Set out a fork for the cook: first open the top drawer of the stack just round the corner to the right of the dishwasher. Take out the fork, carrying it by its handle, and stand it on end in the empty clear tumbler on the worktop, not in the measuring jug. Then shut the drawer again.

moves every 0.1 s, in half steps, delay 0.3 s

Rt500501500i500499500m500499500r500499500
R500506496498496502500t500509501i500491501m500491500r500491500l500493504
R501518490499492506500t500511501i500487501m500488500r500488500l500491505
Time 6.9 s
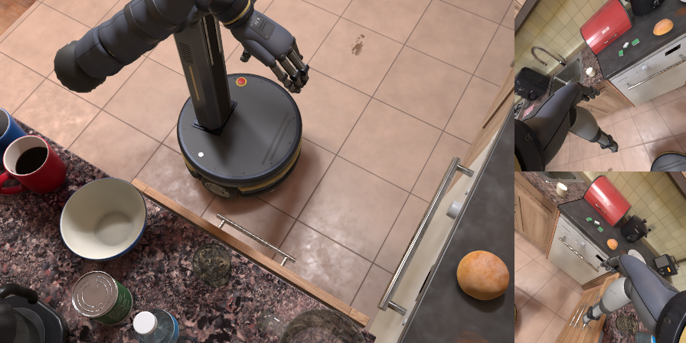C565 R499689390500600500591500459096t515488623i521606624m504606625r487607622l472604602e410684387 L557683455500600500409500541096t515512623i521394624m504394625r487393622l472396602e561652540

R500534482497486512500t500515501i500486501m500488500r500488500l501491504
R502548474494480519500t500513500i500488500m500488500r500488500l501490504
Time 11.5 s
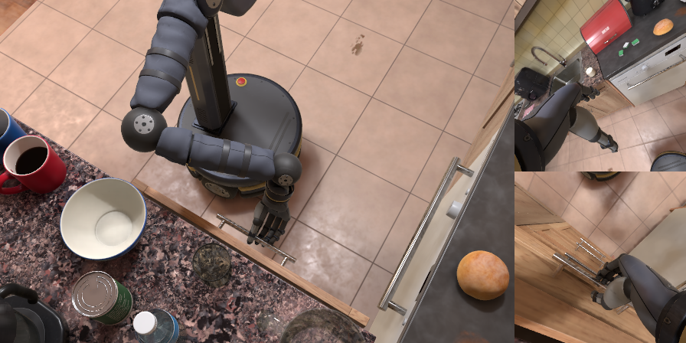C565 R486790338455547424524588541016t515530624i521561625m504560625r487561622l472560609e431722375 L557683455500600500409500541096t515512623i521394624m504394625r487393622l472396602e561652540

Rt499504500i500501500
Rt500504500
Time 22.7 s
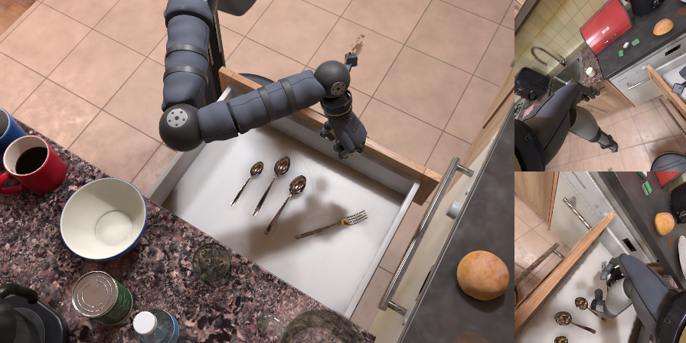C565 R535758383468595501583528452009t517529606i518562607m506543574r490540565l479539559e453713371 L557683455500600500409500541096t515512623i521394624m504394625r487393622l472396602e561652540

R489518445495534486500
R489522445494532484500
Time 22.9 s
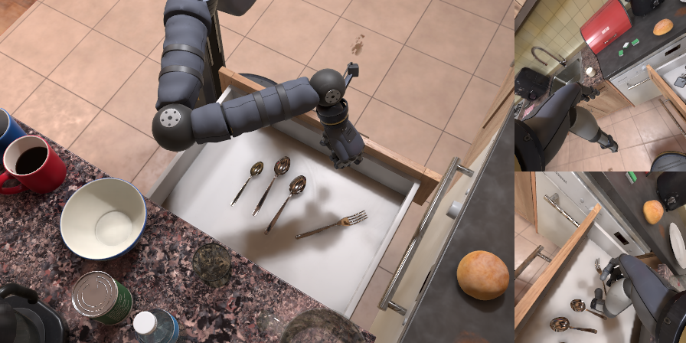C565 R534760377474596503577523441009t518529606i518564607m506543574r490540566l479539560e450713371 L556683455500600500409500541096t515512623i521394624m504394625r487393622l472396602e561652540

R485530443493534487500
R482540441493534487500
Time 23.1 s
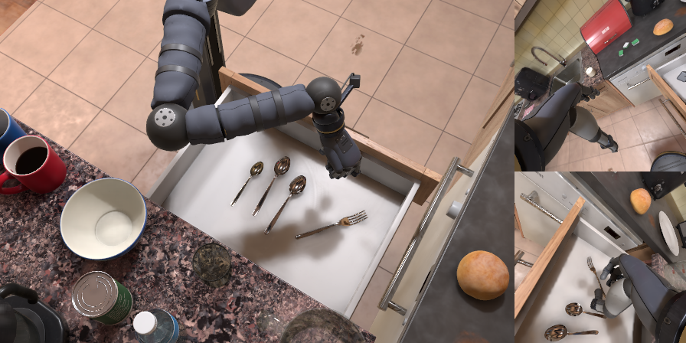C565 R533761371479598504570518431010t518529607i518565608m506543574r490540566l478539560e447713371 L557683455500600500409500541096t515512623i521394624m504394625r487393622l472396602e561652540

R480554442495532486500
R478566442495532486500
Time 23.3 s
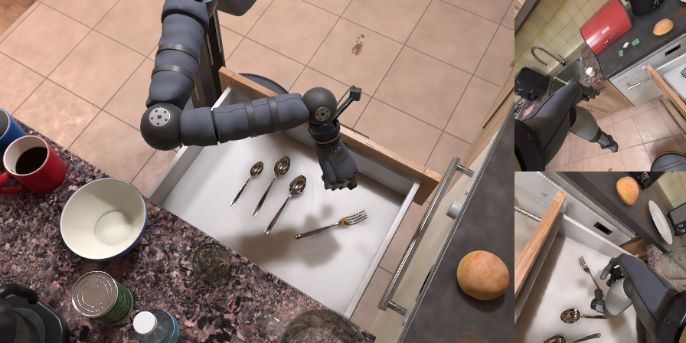C565 R532764365485599504562512422010t518529607i518565608m506543574r490540566l478539560e444713371 L557683455500600500409500541096t515512623i521394624m504394625r487393622l472396602e561652540

R475572448495528488500
R476572458495522490500
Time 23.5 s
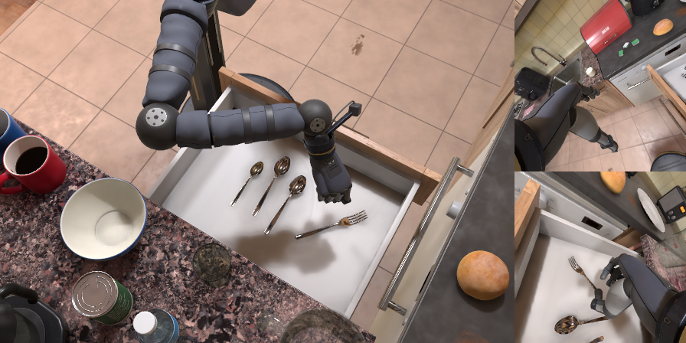C565 R530769358490599503552508415010t518529607i518565608m506543574r490540566l478539560e442713372 L557683455500600500409500541096t515512623i521394624m504394625r487393622l472396602e561652540

R481558470497514492500
R488540481498508496500
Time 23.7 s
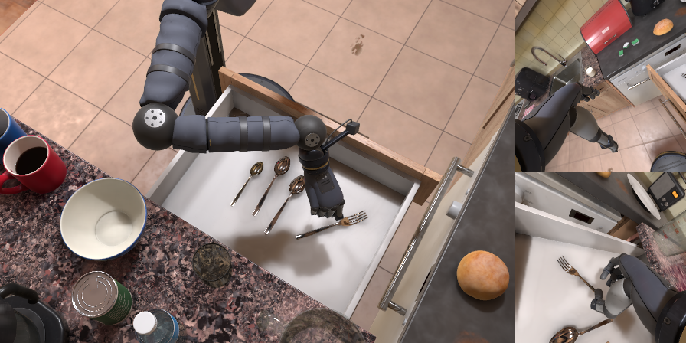C565 R528777352495600502541504409010t518529607i518565608m506543574r490540566l478539560e440714372 L557683455500600500409500541096t515512623i521394624m504394625r487393622l472396602e561652540

R493520493498504498500
hold
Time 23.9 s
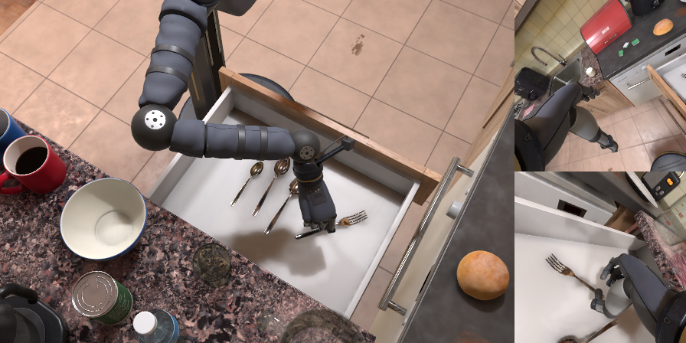C565 R526784348499600501535502406010t518529607i518565608m506543574r490540566l478539560e439715373 L557683455500600500409500541096t515512623i521394624m504394625r487393622l472396602e561652540

hold
R500498500
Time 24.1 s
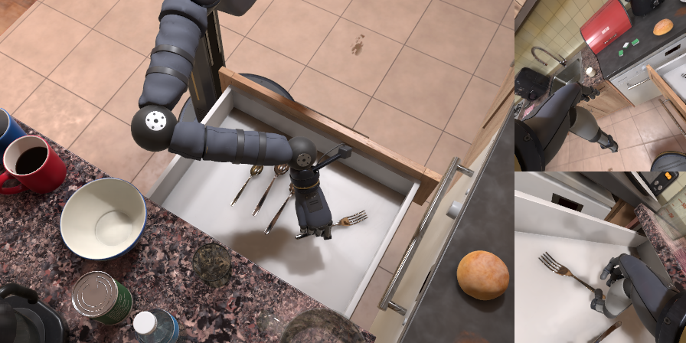C565 R525788346500600501533501405010t518529607i518565608m506543574r490540566l478539560e438716373 L557683455500600500409500541096t515512623i521394624m504394625r487393622l472396602e561651540

hold
hold
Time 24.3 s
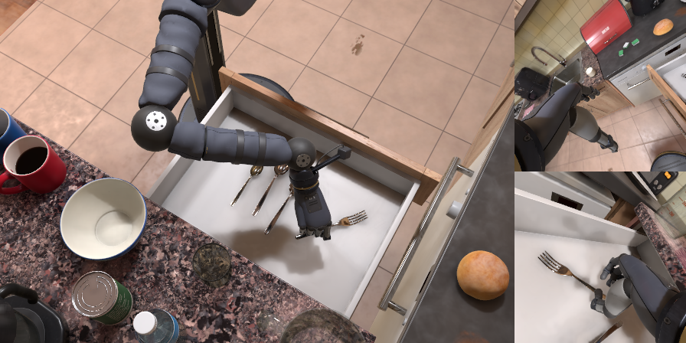C565 R525788346500600500532500405010t518529607i518565608m506543574r490540566l478539560e438716373 L557683455500600500409500541096t515512623i521394624m504394625r487393622l472396602e561651540

R500512500
R500526500
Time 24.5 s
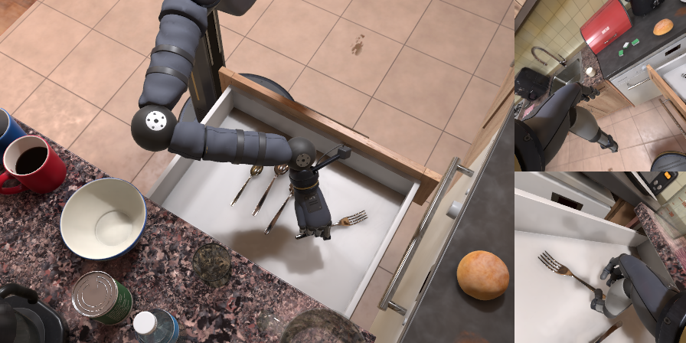C565 R525788346500600500532500405010t518529607i518565608m506543574r490540566l478539560e438716373 L557683455500600500409500541096t515512623i521394624m504394625r487393622l472396602e561652540

R500538502
R500542502
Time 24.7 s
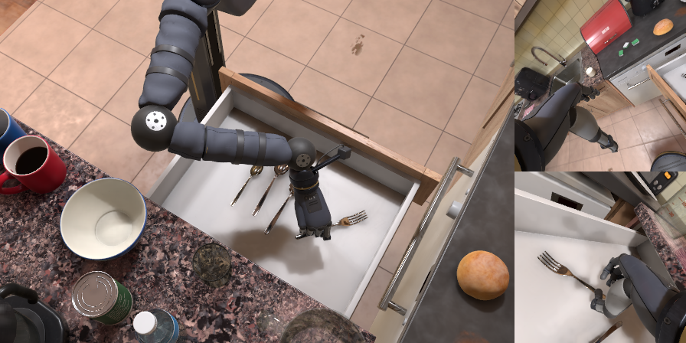C565 R525788346500600500532500405010t518529607i518565608m506543574r490540566l478539560e438716373 L557683455500600500409500541096t515512623i521394624m504394625r487393622l472396602e561652540

R500538500500502500500
R500532502
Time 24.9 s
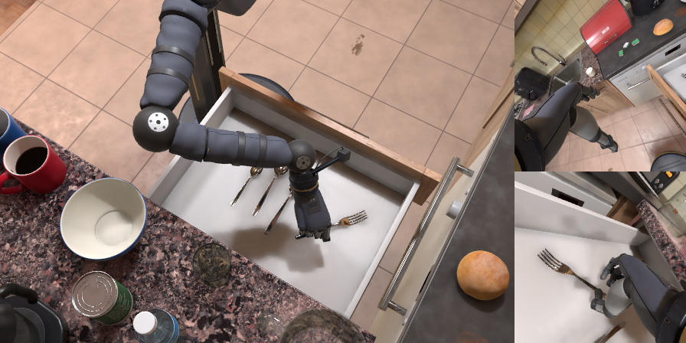C565 R525792346500600500533500405010t518529607i518565608m506543574r490540566l478539560e439717373 L557683455500600500409500541096t515512623i521394624m504394625r487393622l472396602e561652540

R500524502
R500516500
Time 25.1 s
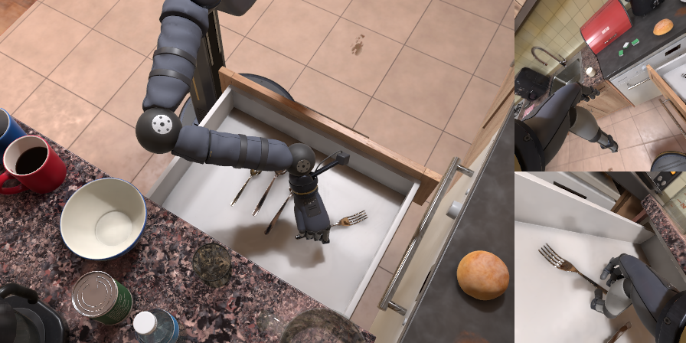C565 R525796346500600500532500405010t518529607i518565608m506543574r490540566l478539560e440719373 L557683455500600500409500541096t515512623i521394624m504394625r487393622l472396602e561652540

R500510500
R500506500
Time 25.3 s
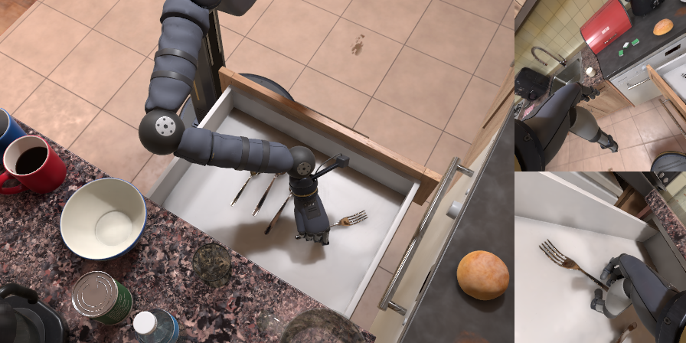C565 R525800346500600501532500405010t518529607i518565608m506543574r490540566l478539560e441720373 L557683455500600500409500541096t515512623i521394624m504394625r487393622l472396602e561651540

hold
hold
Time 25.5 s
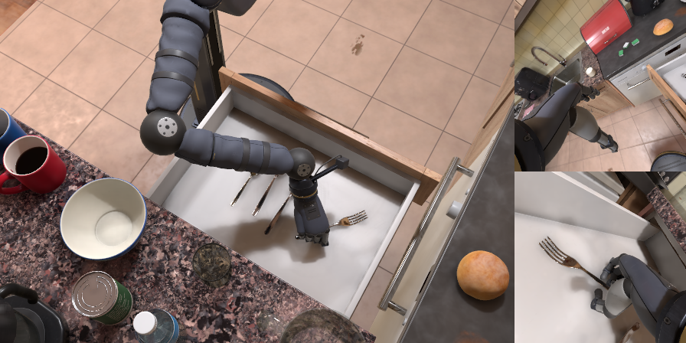C565 R525801346500600500532500405010t518529607i518565608m506543574r490540566l478539560e442721373 L557683455500600500409500541096t515512623i521394624m504394625r487393622l472396602e561651540

Rt500504500i500496501
Rt500505500
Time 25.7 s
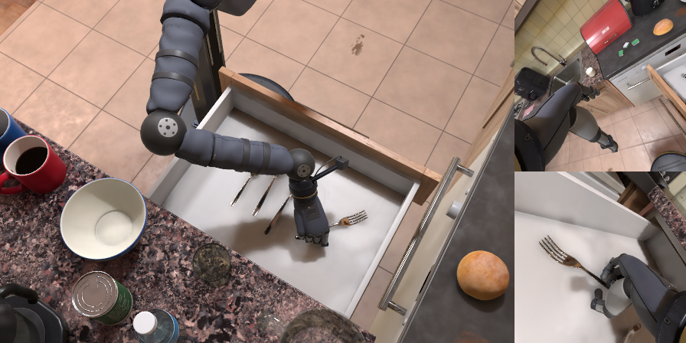C565 R525802346500600500532500405010t518529607i518565607m506543574r490540566l478539560e442721373 L557683455500600500409500541096t515512623i521394624m504394625r487393622l472396602e561651540

R500502502i500495501
Ri501495500
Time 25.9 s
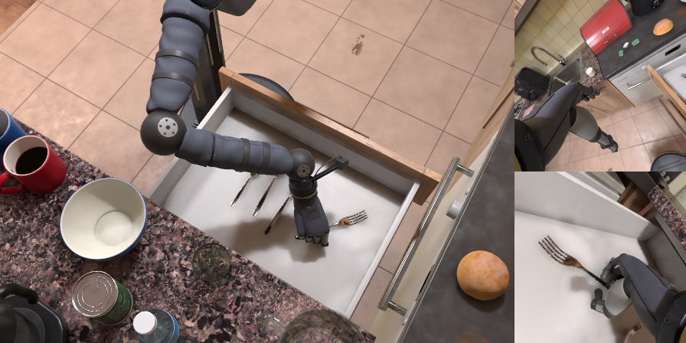C565 R525802346500600500532500405010t518529607i518565607m506543574r490540566l478539560e442721373 L557683455500600500409500541096t515512623i521394624m504394625r487393622l472396602e561651540

Rt500501500i501495500
Rt500501500i501495500
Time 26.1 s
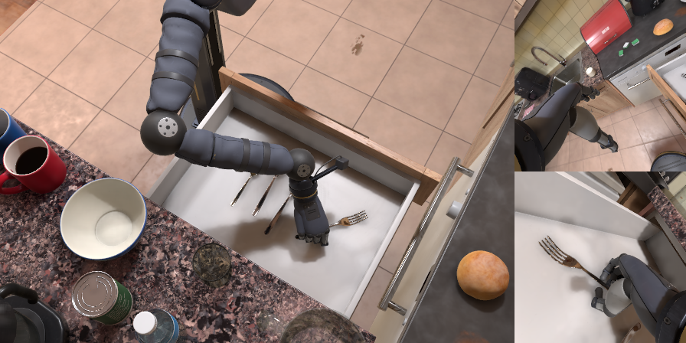C565 R525802346500600500532500405005t518533607i518562608m506543574r490540566l478539560e442721373 L557683455500600500409500541096t515512623i521394624m504394625r487393622l472396602e561651540

Rt500502500i500495500
Rt500503500i500495500
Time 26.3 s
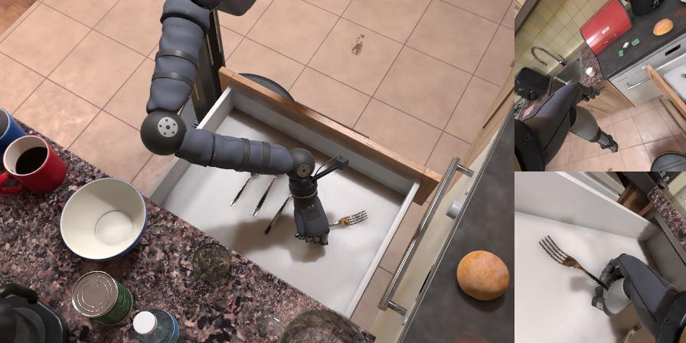C565 R525802346500600500532500405002t518534607i518559608m506543574r490540566l478539560e442721373 L556683455500600500409500541096t515512623i521394624m504394625r487393622l472396602e561651540

Rt500500499i500499499
Rt500502498i500498498m500500498r500500498l501500498
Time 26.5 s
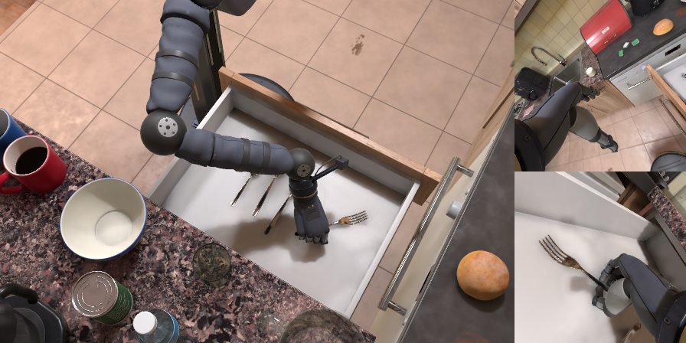C565 R525802346500600500532500405001t518534607i519557608m506543574r490540566l478539560e442721373 L557683455500600500409500541096t515512623i521394624m504394625r487393622l472396602e561652540

Rt501504497i501496497m500500497r500500497
Rt501505497m500500497r500500497l501500497
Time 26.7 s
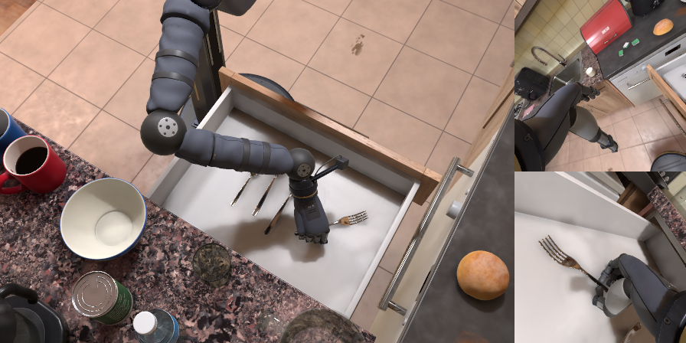C565 R525802346500600500532500405000t517535607i519556608m506543574r490540566l478539560e442721373 L557683455500600500409500541096t515512623i521394624m504394625r487393622l472396602e561652540

Rt501506498i501495498m500500497r500500497
R500500500t500505498i501495498m500500497r500500497l501500497
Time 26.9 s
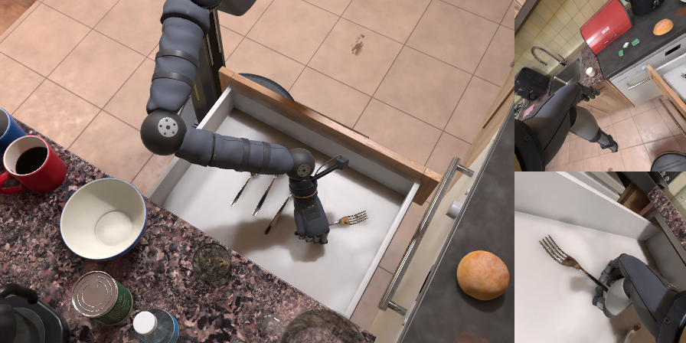C565 R525802346500600500532500405000t517535606i519556607m506543573r490540565l479539559e442721373 L557683455500600500409500541096t515512623i521394624m504394625r487393622l472396602e561652540

Rm500500497r500500497
Rm500500497r500500497l500501498
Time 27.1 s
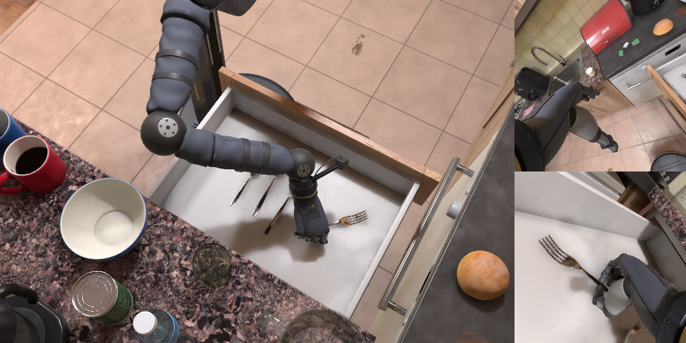C565 R525802346500600500532500405000t518536605i519555607m506543571r490540563l479539557e442721373 L557683455500600500409500541096t515512623i521394624m504394625r487393622l472396602e561652540

Rm500500497r500500497l500500498
R500500500
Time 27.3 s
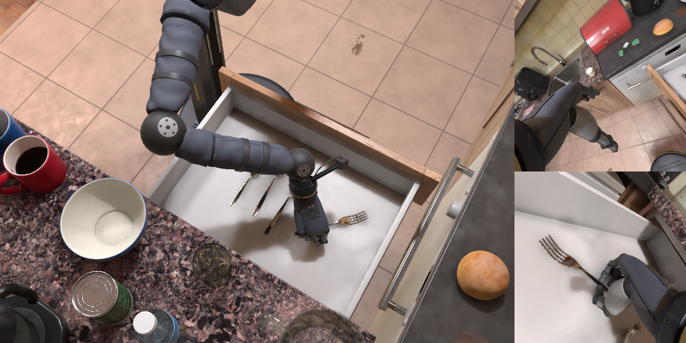C565 R525802346500600500532500405000t518536605i519555607m506543569r490540562l479539556e442721373 L556683455500600500409500541096t515512623i521394624m504394625r487393622l472396602e561652540

R500494500m500500497r500501498l500501498
R500486500
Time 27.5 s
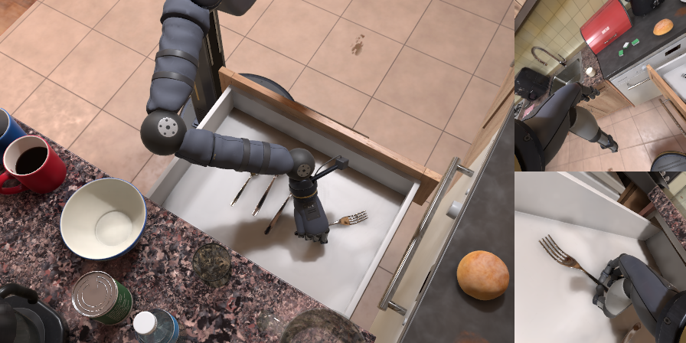C565 R525802346500600500532500405000t518536605i519555607m506543568r490540560l479540554e442721373 L557683455500600500409500541096t515512623i521394624m504394625r487393622l472396602e561652540

R502472500
R504462502t500502499i500497499m500501500r499502500
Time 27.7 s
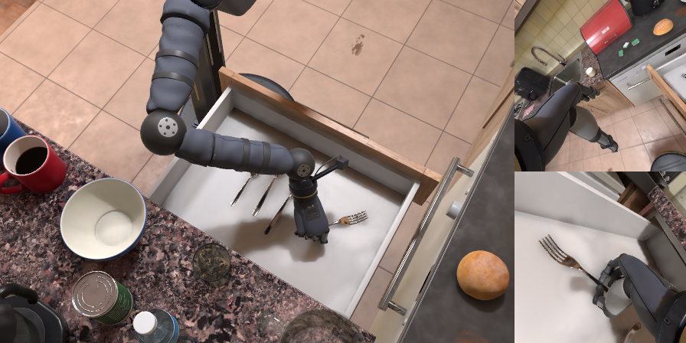C565 R525802346500600501532500405000t518536606i519555607m506543566r490540559l479539553e442721373 L557683455500600500409500541096t515512623i521394624m504394625r487393622l472396602e561652540

R506448503
R508436503t501504499m500501501l500500501
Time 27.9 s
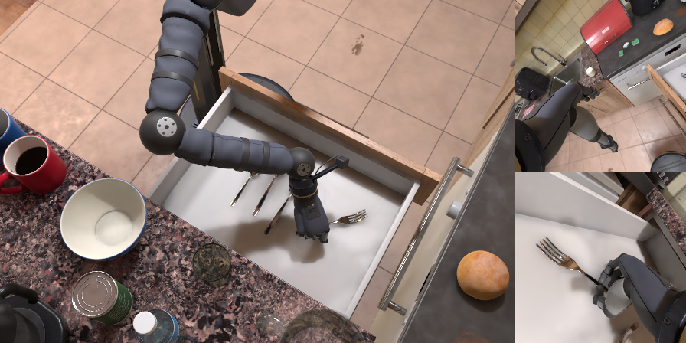C565 R525800346500600501532500405000t518536606i519554607m507543565r490540558l479541552e442721373 L557683455500600500409500541096t515512623i521394624m504394625r487393622l472396602e561652540

R511428505t501505498i501497499
R513426505t501506497i501496498l500501500
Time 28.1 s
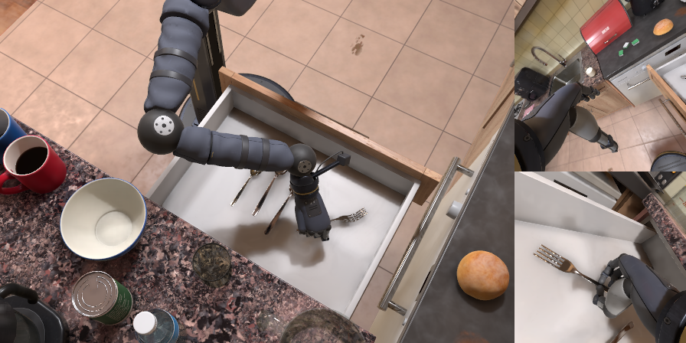C565 R525795346500600500532500405000t517536606i519553606m507544564r490541558l479541552e441719373 L557683455500600500409500541096t515512623i521394624m504394625r487393622l472396602e561652540

R512428503t501507497i501495498m500500499r500501499l500501499
R512434503m500500498r500501498
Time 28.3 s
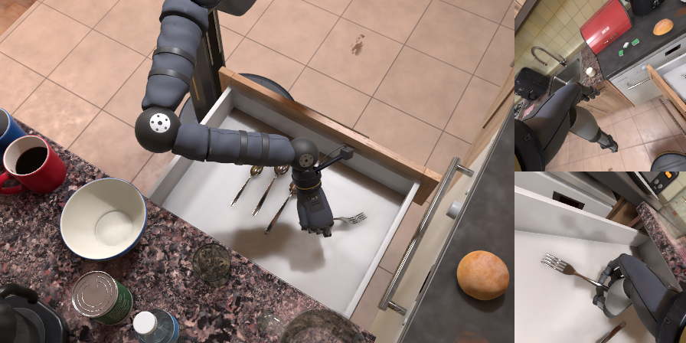C565 R526788347500600500532500405000t517536606i519554607m507544565r490542558l478541553e440718373 L557683455500600500409500541096t515512623i521394624m504394625r487393622l472396602e561651540

R510446503t501507496l500500499
R506458503
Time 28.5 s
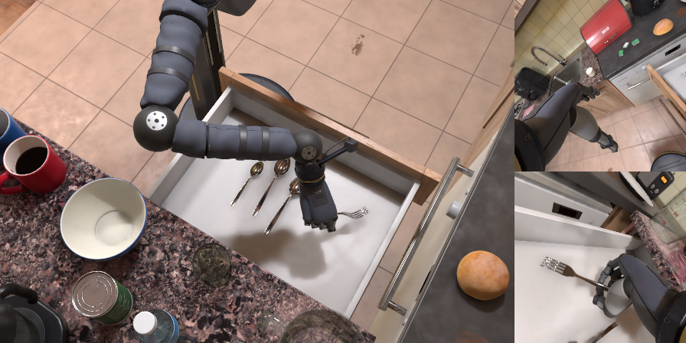C565 R528780347500600500532500405000t517536606i519554607m507545565r490542558l478541553e440716372 L557683455500600500409500541096t515512623i521394624m504394625r487393622l472396602e561652540

R504470504
R502480502
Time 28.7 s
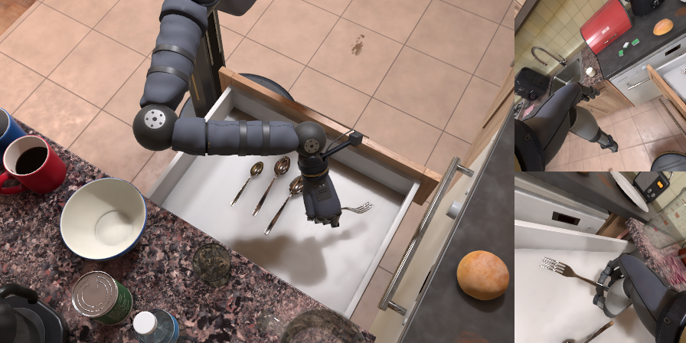C565 R529773347500600500532500405000t517536607i519553607m507544564r490543557l478542552e440715372 L557683455500600500409500541096t515512623i521394624m504394625r487393622l472396602e561651540

hold
R502496500
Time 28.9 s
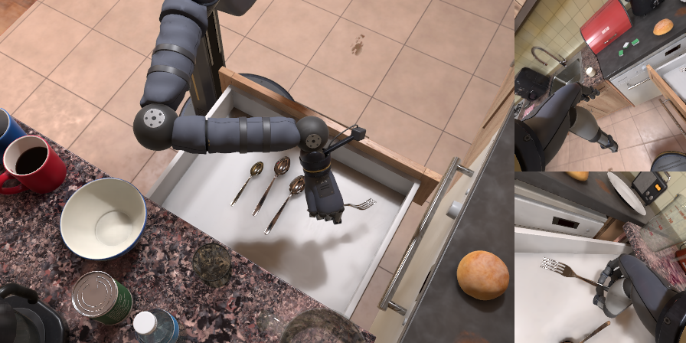C565 R529769348500600500532500405000t517536607i519553607m507544563r490543556l478541552e440714372 L557683455500600500409500541096t515512623i521394624m504394625r487393622l472396602e561651540

hold
hold
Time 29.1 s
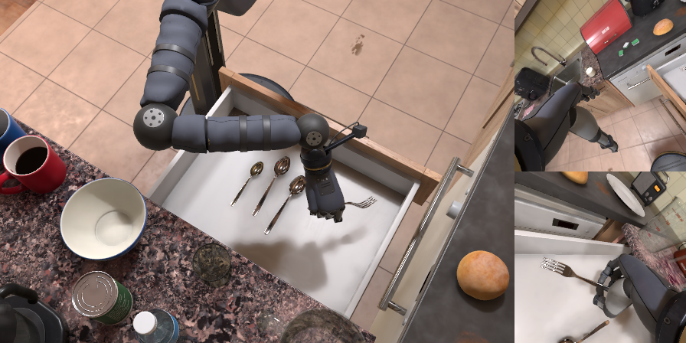C565 R530767348500600500532500405000t517536607i519553607m507544563r490543556l478541552e440714372 L557683455500600500409500541096t515512623i521394624m504394625r487393622l472396602e561652540

R495480494496496502500
R491458489492490505500
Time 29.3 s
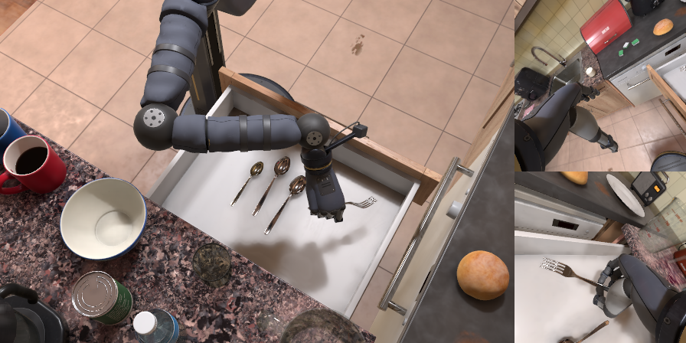C565 R530767348500600500532500405000t517536607i519553607m507544563r490543556l478541552e440714372 L557683455500600500409500541096t515512623i521394624m504394625r487393622l472396602e561651540

R486436481491484507500
R482418476487480509500
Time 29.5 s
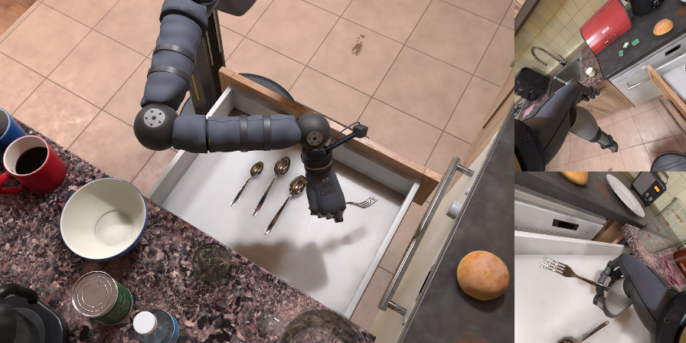C565 R530767348500600500532500405000t517536607i519553607m507544563r490543556l478541552e440714372 L557683455500600500409500541096t515512623i521394624m504394625r487393622l472396602e561651540

R479406470485478511500
R479402470485476513500
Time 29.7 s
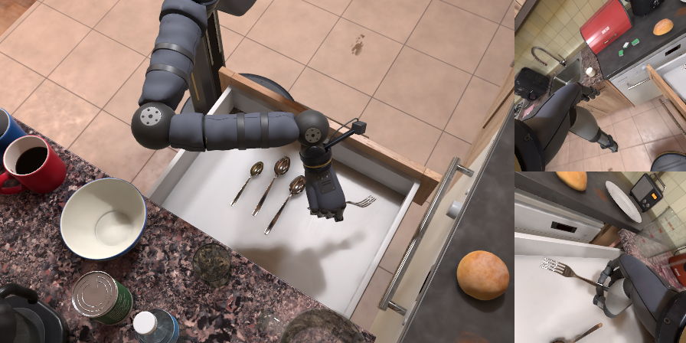C565 R529761346498600497537498407000t517536607i519553607m507544563r490543556l478541552e439713372 L557683455500600500409500541096t515512623i521394624m504394625r487393622l472396602e561651540

R477402468485474513500
R477402468483474512500t502508495m500501499r500500499l501500499
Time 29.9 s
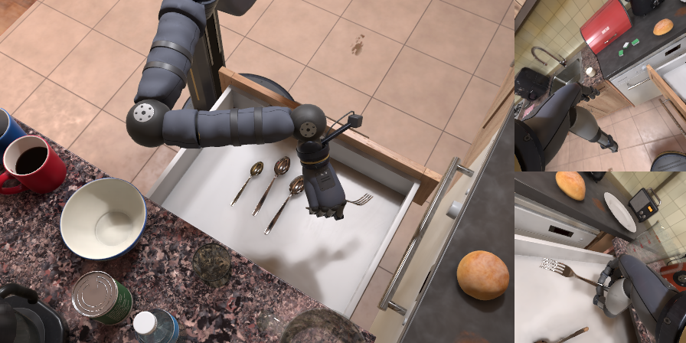C565 R526751343494599491544494410000t517536607i519553607m507544563r490543556l478541552e437711372 L557683455500600500409500541096t515512623i521394624m504394625r487393622l472396602e561651540

R475404468483476512500
R471406467483474514500
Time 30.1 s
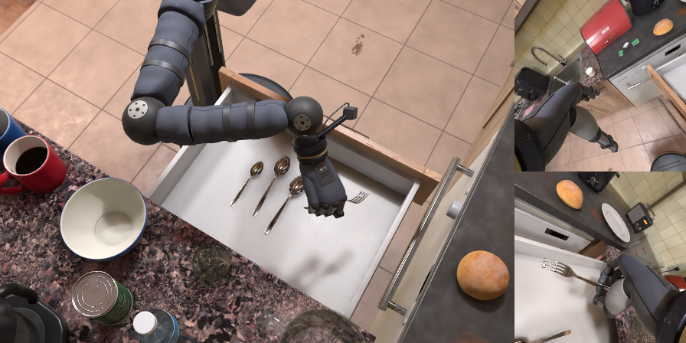C565 R524740339490598485553492415000t517536607i519553607m507544563r490543556l478541551e436709373 L557683455500600500409500541096t515512623i521394624m504394625r487393622l472396602e561652540

R462412461483472514500
R452420456481472514500
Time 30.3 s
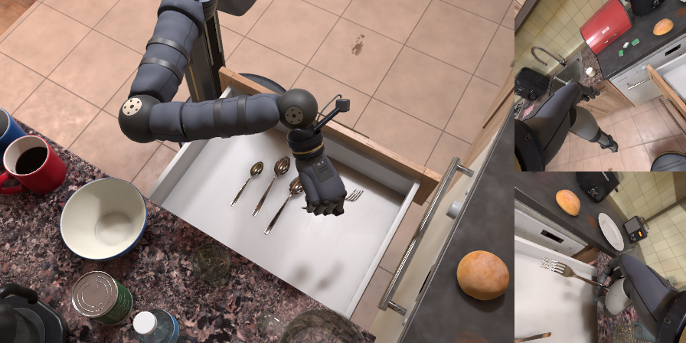C565 R521730335488597478561489421000t517536607i519553607m507545563r490543556l478541551e435707373 L557683455500600500409500541096t515512623i521394624m504394625r487393622l472396602e561652540

R439434452481472514500
R429446451481472514500
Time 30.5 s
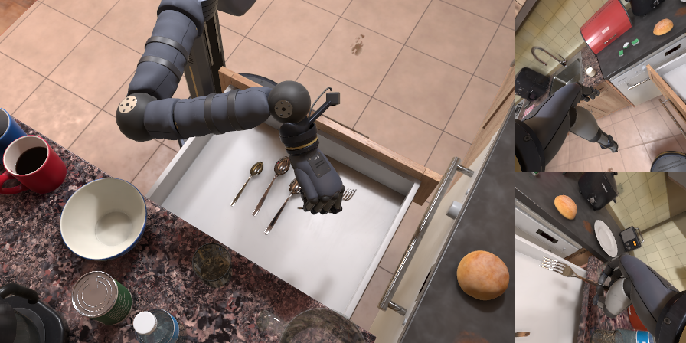C565 R518720331486594470569488429000t517536607i519553607m507545562r490543556l478541551e434706373 L557683455500600500409500541096t515512623i521394624m504394625r487393622l472396602e561652540

R419462447481474514500
R412476446481474514500e436496526
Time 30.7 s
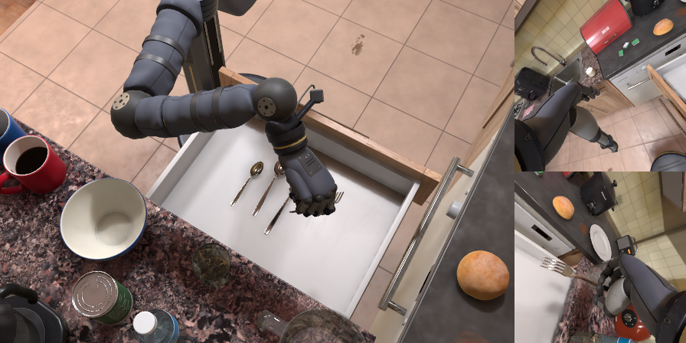C565 R512711326484591462577487437000t517536607i519553607m507545562r490543556l478541551e431705374 L557683455500600500409500541096t515512623i521394624m504394625r487393622l472396602e561652540

R410488446483474512500e437498530
R410496446485476511500t502508495i500496499e441498532
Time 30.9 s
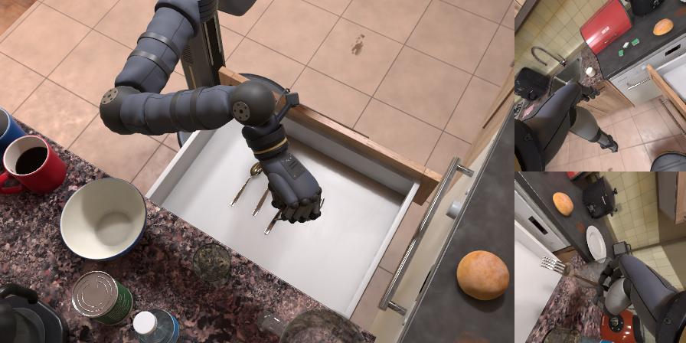C565 R504706320484588455583487446000t517536607i519553607m507545562r490543556l478541551e426704376 L557683455500600500409500541096t515512623i521394624m504394625r487393622l472396602e561652540

R408498444485476511500e449494531
R408500446485476511500e458500526
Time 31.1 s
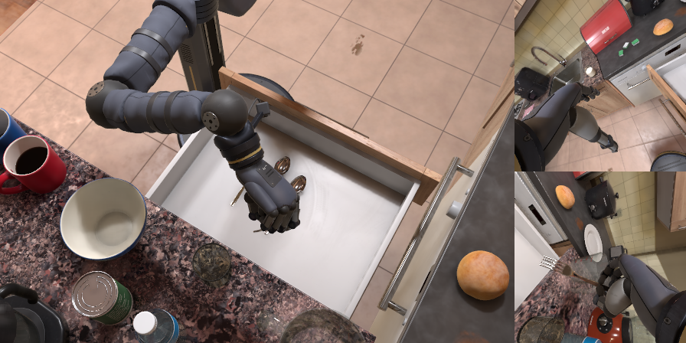C565 R494704313484584447589488456000t517536607i519553607m507545562r490543556l478541551e419703379 L557683455500600500409500541096t515512623i521394624m504394625r487393622l472396602e561652540

R417500452485480511500
R430500458487482509500
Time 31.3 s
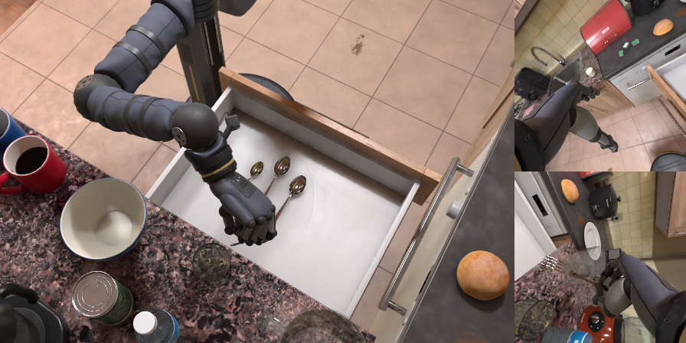C565 R484703307486580442593490464000t517536607i519553607m507545562r490543556l478541551e413703382 L556683455500600500409500541096t515512623i521394624m504394625r487393622l472396602e561652540

R449500471491486507500
R468500483494492505500
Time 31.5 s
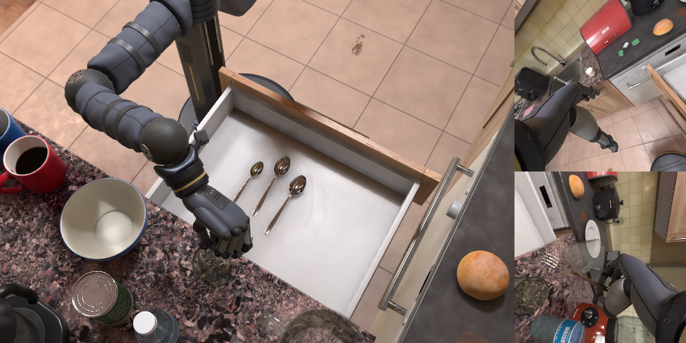C565 R474703301488576436596492473000t518536607i519553608m507545562r490543556l478541551e408703385 L556683455500600500409500541096t515512623i521394624m504394625r487393622l472396602e561652540

R485500491
hold
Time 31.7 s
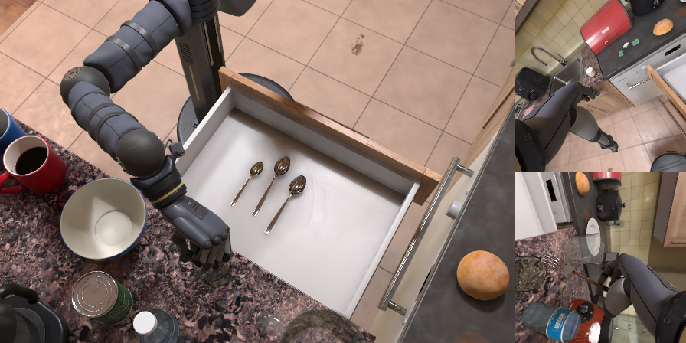C565 R467703297490573432598494479000t518536607i519553608m507545562r490543556l478541551e405703387 L556683455500600500409500541096t515512623i521394624m504394625r487393622l472396602e561652540

hold
hold
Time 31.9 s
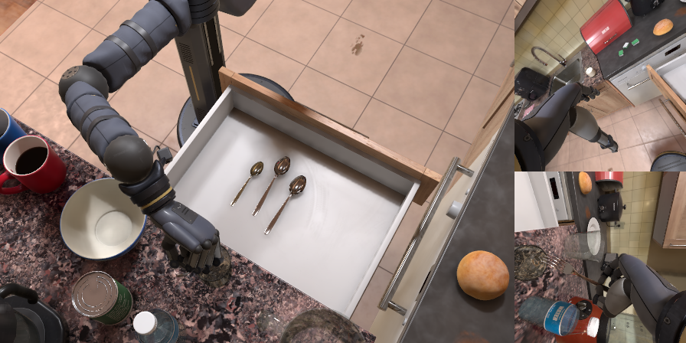C565 R465703295491571431598495482000t518536607i519553608m507545562r490543556l478541551e404703388 L556683455500600500409500541096t515512623i521394624m504394625r487393622l472396602e561652540

R500514504
R499530506
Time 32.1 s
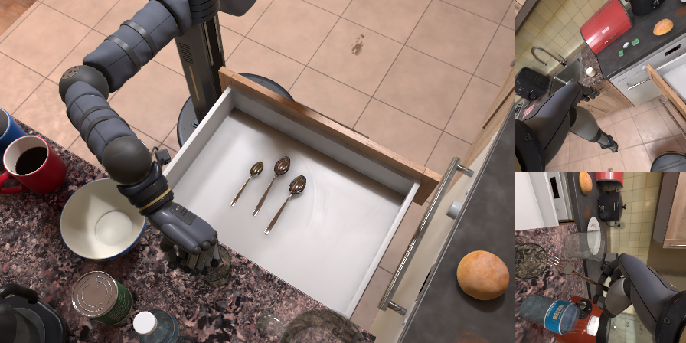C565 R464703295490571431598495482000t518536607i519553608m507545562r490543556l478541551e404703388 L557683455500600500409500541096t515512623i521394624m504394625r487393622l472396602e561652540

R497546508
R497558508
